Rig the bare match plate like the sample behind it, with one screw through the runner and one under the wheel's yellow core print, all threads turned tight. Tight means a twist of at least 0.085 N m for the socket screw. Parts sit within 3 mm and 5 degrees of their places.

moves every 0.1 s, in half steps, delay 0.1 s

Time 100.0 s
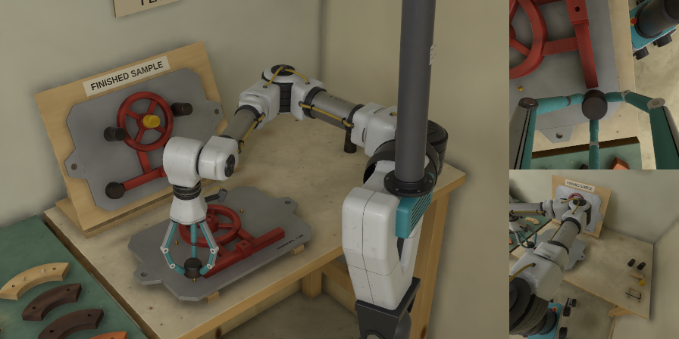C534 R462769549499600499498499400037t500476699i523512699m479512699e515696625

hold
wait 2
R499502496502500499500
R497504492
R497508492i488495497m510494497
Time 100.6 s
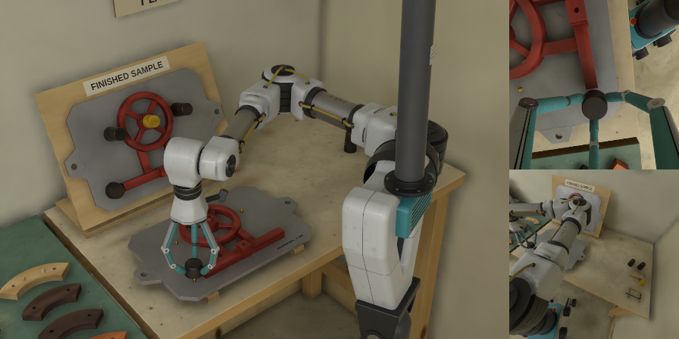C534 R462769549500600499498499400037t500476699i523512699m479512699e515696625

R498510494
R500512497
R503512500
R503512500t500504499i492496498m507496498
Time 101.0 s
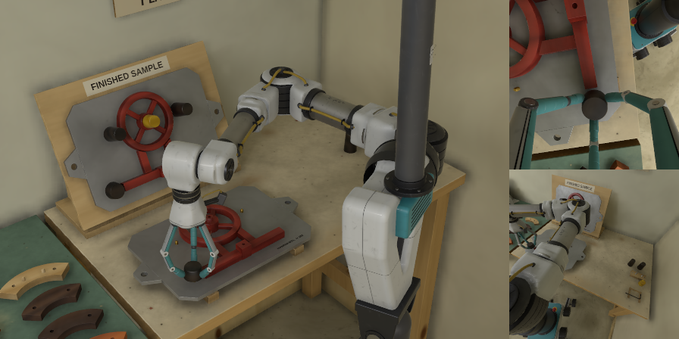C534 R462771549500600499498499400037t500476699i522513699m478512699e514697624

R503512498
R502512496
R500514497t500505499
R500514497
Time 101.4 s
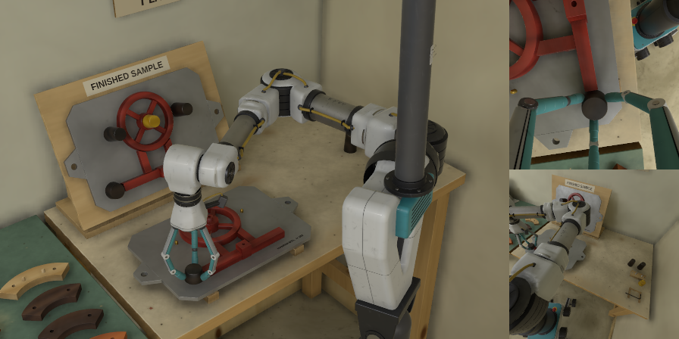C534 R462773549500600499498499400038t500475699i522513699m478512699e514699625

R500512497
R500508497
hold
hold
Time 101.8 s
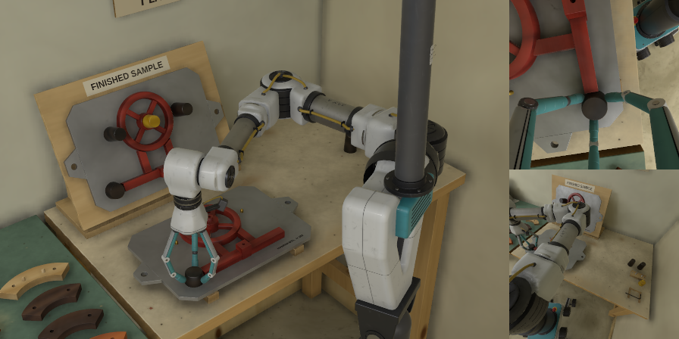C534 R462775549500600499498499400038t500475699i522513699m478512699e514700625

hold
Rt500504499i494497498m506497498
Rt500501500i498499500m502499500
Rt500499500i501500500m499500500
Rt500499500i501501500m499501500
Rt500498500i502501500m498501500
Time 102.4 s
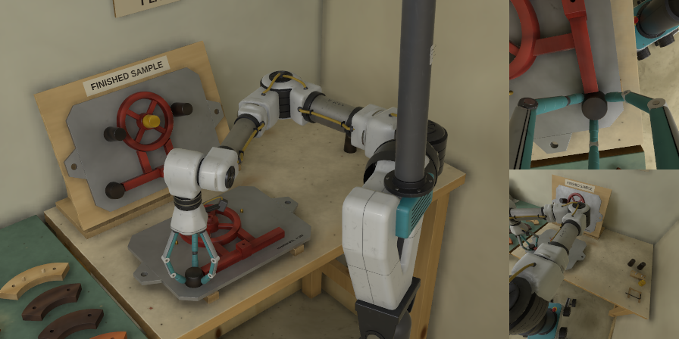C534 R462775549500600499498499400041t500473699i524514699m476513699e514700625

Rt500498500i502501500m498501500
Rt500494500i505503500m495503500
Rt500493500m495503500
Rm496503500
Ri502501500
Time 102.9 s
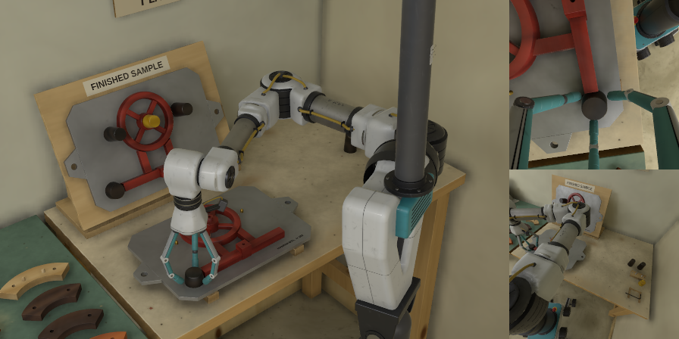C534 R462775549500600499498499400053t500467700i529516699m471516699e514700625

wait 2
R500494497
R500480497
R503464500t500503500i498499500m502499500
R511452512t500504499i496498499m504498499
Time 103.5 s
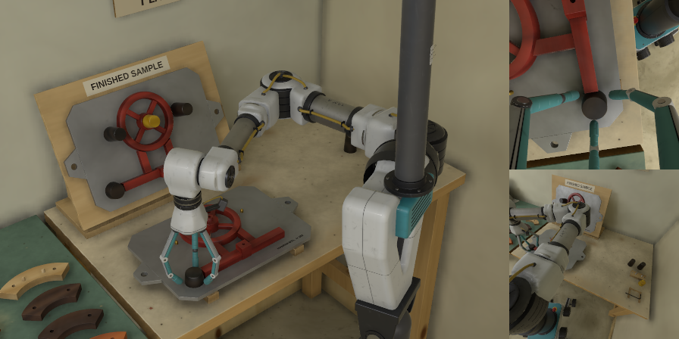C534 R462774549500600499498499400056t500466700i530517699m470517699e515699625

R523450528t500508498i490495498m510495498e531468529
R546460561t500501500i499500500m501500500
R567470590t500498501i502501501m498501501
R585482614
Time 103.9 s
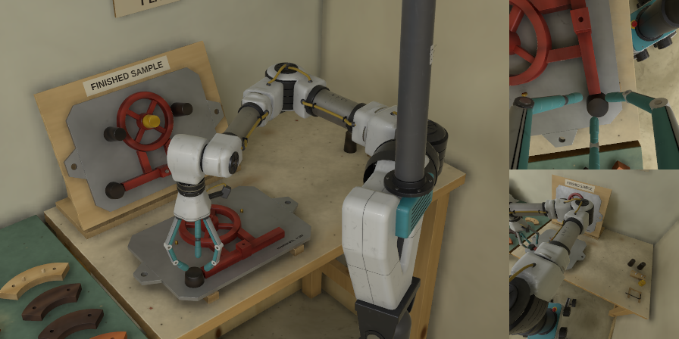C534 R466767555499600500498500400044t500471699i524514698m476514698e522694632

R594488627
R593494625
R587498617e640500572
R568498601
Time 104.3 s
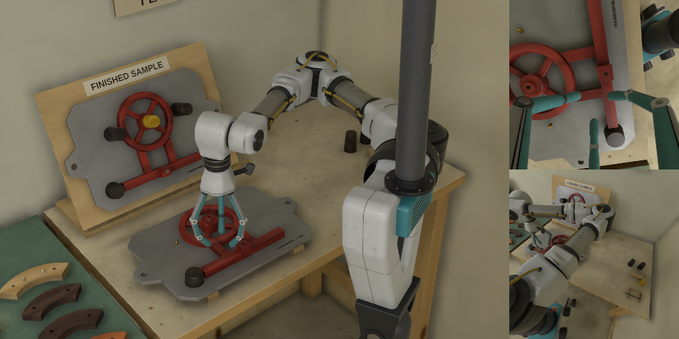C534 R482765578499600499498499400049t500469699i527516699m473516699e544695646

R553498590
R546498598
R548498615
R560498632
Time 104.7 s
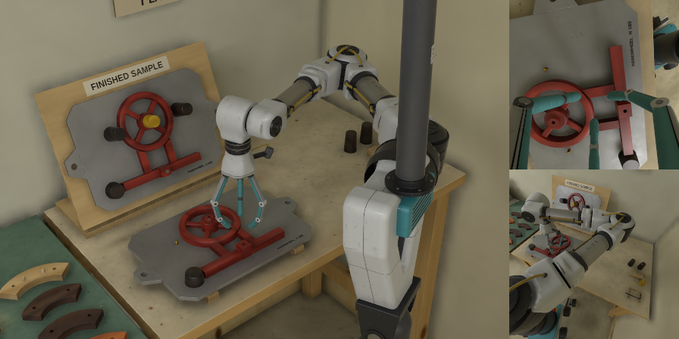C534 R490765594499600499498499400049t500469699i527516699m473516699e562695652

R572498641e657504523
R584498641
R592496638
R602498631
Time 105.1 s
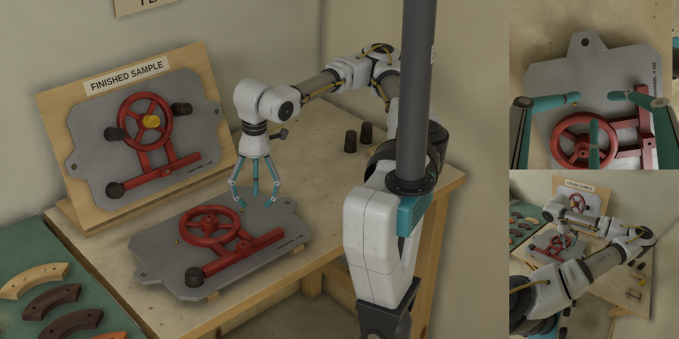C534 R501765614499600499498499400049t500469699i527516699m473516699e587696655

R609498624
R616498614
R616496604
R604496590
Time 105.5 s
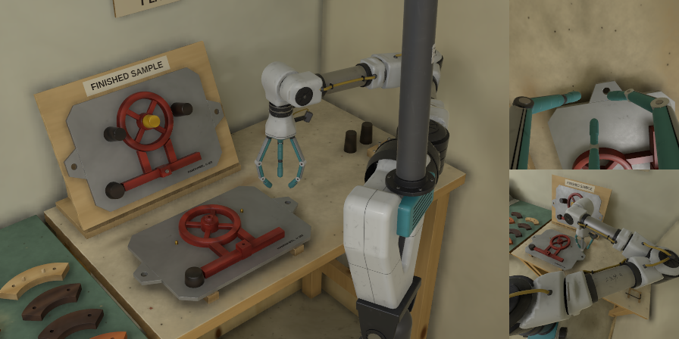C534 R518766634499600499498499400049t500469699i527516699m473516699e611698651

R591498582
R584498590
R585498604
R591496619
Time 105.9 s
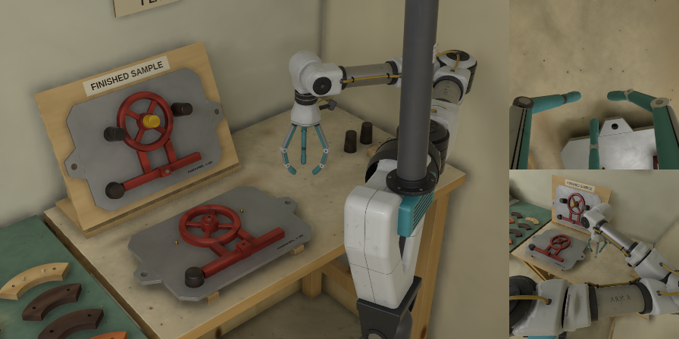C534 R533766649499600499498499400049t500469699i527516699m473516699e627698645

R595496629
R599496634
R600498635e546506475
R600498635e535506480
